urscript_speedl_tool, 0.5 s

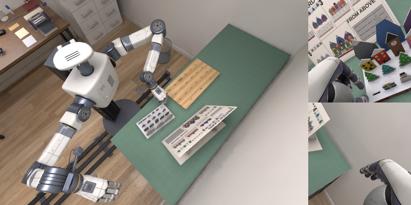R -258 713 -52, 0 100 0, 95 0 -32, 96, tips 15 -12 123, 21 106 124, 4 106 125, -13 107 122, -28 104 102. L -29 1005 433, 10 99 -9, -71 13 69, 4, tips 16 -33 124, 16 -61 125, 7 -43 74, -10 -39 65, -22 -39 59. Base. Camera 1877, -7 92 39, 100 8 0

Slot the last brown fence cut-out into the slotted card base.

speedl(in_tool([0.000, 0.000, 0.000, 0.00, 0.00, 0.00]), a=5) # right
rq_move(0) # right
set_thumb([0.000, 0.000, 0.000]) # right
set_index([0.000, 0.000, 0.000]) # right
set_middle([0.000, 0.000, 0.000]) # right
set_ring([0.000, 0.000, 0.000]) # right
set_little([0.000, 0.000, 0.000]) # right
speedl(in_tool([-0.216, 0.030, -0.004, -0.03, -0.01, -0.07]), a=5) # left
rq_move(246) # left
set_thumb([0.000, 0.000, 0.000]) # left
set_index([0.000, 0.000, 0.000]) # left
set_middle([0.000, 0.000, 0.000]) # left
set_ring([0.000, -0.001, 0.002]) # left
set_little([0.000, 0.000, 0.000]) # left
set_base([0.000, 0.000, 0.000])
